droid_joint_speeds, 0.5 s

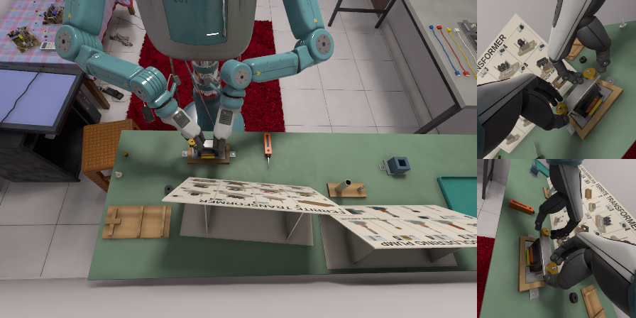R joints 54 22 -63 94 46 -63 10, 496 -15 899, 0 0 -100, 65 76 0, 30, tips 15 24 125, 24 69 126, 6 69 125. L joints 53 29 -67 106 25 -76 55, 497 81 899, 0 0 -100, -97 23 0, 30, tips 16 -24 125, 24 -69 125, 7 -69 125. Torso joints 349. Base. Camera 868 86 1558, -42 6 -90, 3 100 6

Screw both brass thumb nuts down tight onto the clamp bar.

[0.00, 0.00, 0.00, 0.00, 0.00, 0.00, 0.00, 0.97, 0.002, 0.019, -0.001, 0.000, -0.026, -0.002, 0.000, -0.021, 0.000, 0.00, 0.00, 0.00, 0.00, 0.00, 0.00, 0.00, 0.97, 0.002, -0.041, -0.011, -0.003, 0.022, -0.006, -0.001, 0.023, -0.006, 0.000, 0.000, 0.000, 0.000]
